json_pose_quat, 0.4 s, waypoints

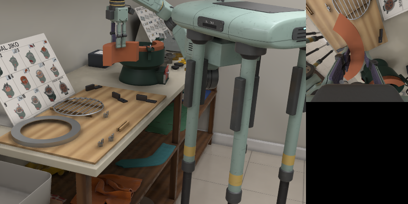R 524 225 256, 0 0 -100, 99 13 0, 39. Base. Camera -934 1023 606, 78 -53 -35, -55 -83 3
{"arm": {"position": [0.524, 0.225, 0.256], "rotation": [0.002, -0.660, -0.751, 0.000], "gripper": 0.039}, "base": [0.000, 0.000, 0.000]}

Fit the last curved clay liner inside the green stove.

{"arm": {"position": [0.625, 0.129, 0.290], "rotation": [-0.003, -0.710, -0.704, -0.005], "gripper": 0.027}}
